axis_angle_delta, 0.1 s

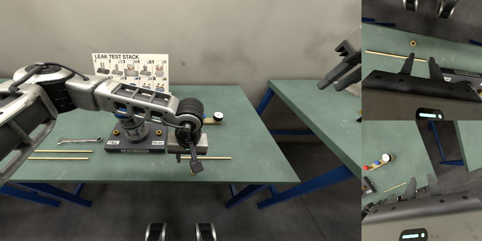R 401 -390 1125, 25 -5 -97, -20 -98 0, 29. L 316 -18 890, 0 1 -100, 5 100 1, 37. Base. Head 0 46. Camera 121 0 1282, 70 0 -72, 0 -100 0

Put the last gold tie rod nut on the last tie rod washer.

right position: 0.0 0.0 0.0
left position: -1.3 -2.6 -3.5; rotation: -0.62 -0.46 0.64 0.3
base: 0.0 0.0 0.0
head: 0.1 0.0
